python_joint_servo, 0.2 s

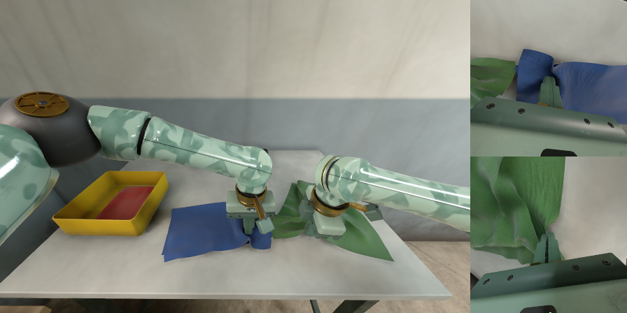R joints 95 50 -79 123 117 -116 26, 480 -201 853, 14 -1 -99, -98 10 -14, 2. L joints 127 2 -115 92 134 -78 103, 484 -37 854, 1 -1 -100, -1 100 -1, 0. Torso joints 188. Base. Head 0 32. Camera 223 -1 1243, 85 0 -52, 0 -100 0
right.servo_j([1.662, 0.870, -1.377, 2.147, 2.038, -2.026, 0.456])
right.gripper.move(0.002)
left.servo_j([2.212, 0.033, -2.011, 1.599, 2.340, -1.362, 1.796])
left.gripper.move(0.000)
torso.move(0.188)
base.move(0.000, 0.000, 0.000)
head.move(0.000, 0.551)

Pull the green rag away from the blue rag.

right.servo_j([1.664, 0.874, -1.374, 2.147, 2.039, -2.026, 0.451])
right.gripper.move(0.000)
left.servo_j([2.188, 0.027, -2.030, 1.596, 2.316, -1.350, 1.793])
torso.move(0.187)
head.move(-0.002, 0.551)
